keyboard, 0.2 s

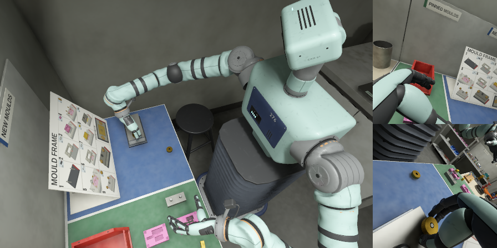R -204 817 528, 0 100 -1, 60 -1 -80, 31, tips 13 18 105, 20 61 105, 6 60 106. L 21 654 159, -49 44 75, 79 -15 60, 81, tips 13 10 103, 18 -89 104, 3 -89 105. Base. Camera 1682, 4 81 59, 100 -4 0

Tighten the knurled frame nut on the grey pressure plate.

R> q21 x10 thumb 0 2 0 index 0 -1 0 middle 0 -2 0
